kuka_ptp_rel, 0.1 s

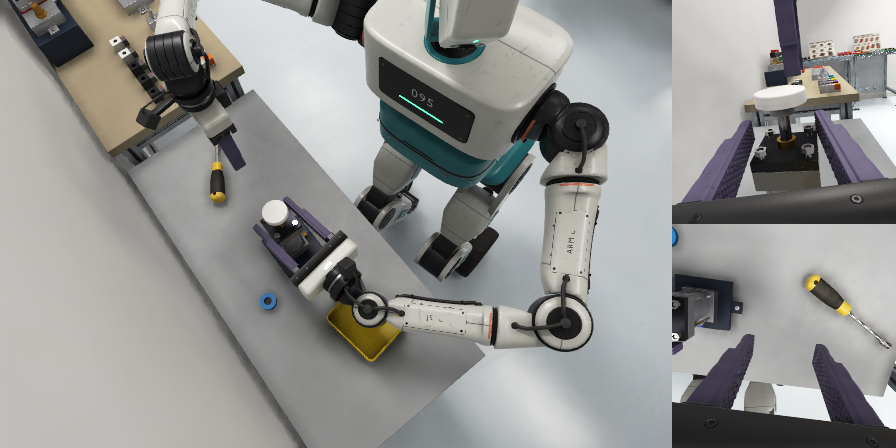R joints 126 50 -101 99 -64 103 -117, 426 -252 210, 0 0 -100, -21 -98 0, 66. L joints 75 34 -90 92 -2 36 -102, 461 -103 158, -7 -100 0, -100 7 0, 68. Torso joints 244. Base. Camera 592 265 961, -23 -31 -92, -66 75 -9

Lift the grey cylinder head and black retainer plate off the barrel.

R: PTP_REL {A1 -0.03, A2 -0.01, A3 -0.01, A4 -0.05, A5 -0.02, A6 -0.01, A7 -0.05}
L: PTP_REL {A1 0.06, A2 -1.02, A3 0.06, A4 -0.79, A5 -0.10, A6 -0.23, A7 0.19}
